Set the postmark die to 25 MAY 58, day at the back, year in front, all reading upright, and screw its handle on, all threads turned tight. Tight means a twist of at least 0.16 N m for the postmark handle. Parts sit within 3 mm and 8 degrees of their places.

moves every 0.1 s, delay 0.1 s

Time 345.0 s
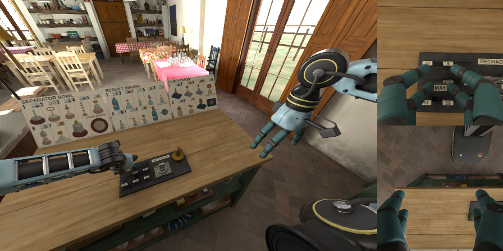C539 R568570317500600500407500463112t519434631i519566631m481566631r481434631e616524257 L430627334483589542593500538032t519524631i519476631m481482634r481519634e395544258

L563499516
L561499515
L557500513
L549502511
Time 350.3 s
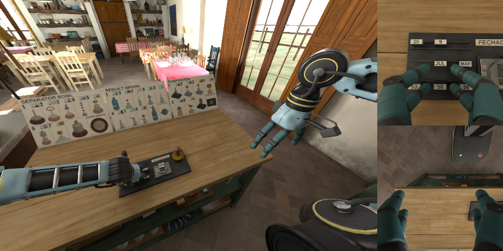C539 R568570317500600500407500463112t519434631i519566631m481566631r481434631e616524257 L438635326483589542593500537033t519524631i519476631m481476631r481524631e397547260

L499506498
hold
hold
L499500499
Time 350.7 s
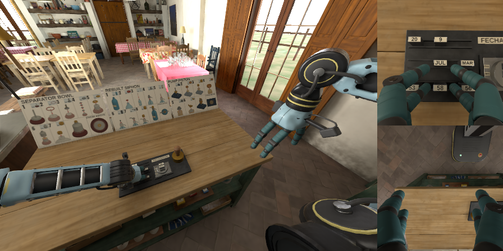C539 R568570317500600500407500463112t519434631i519566631m481566631r481434631e616524257 L438637326483589542593500537033t519524631i519476631m481476631r481524631e397548260

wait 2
Lm500506502r500494502
hold
Lm500507501r500493501
Lm500510499r500490499
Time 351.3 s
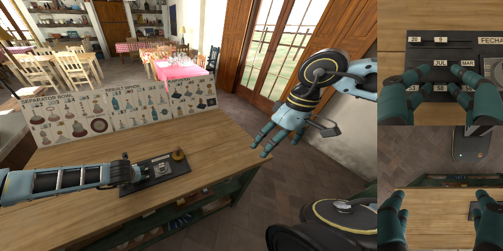C539 R568570317500600500407500463112t519434631i519566631m481566631r481434631e616524257 L438637326483589542593500537033t519524631i519476631m481480633r481520633e397548260

Lm500511498r500489498
Lm500511498
hold
Lr500489497
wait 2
L500494499
L500487499
L501478500
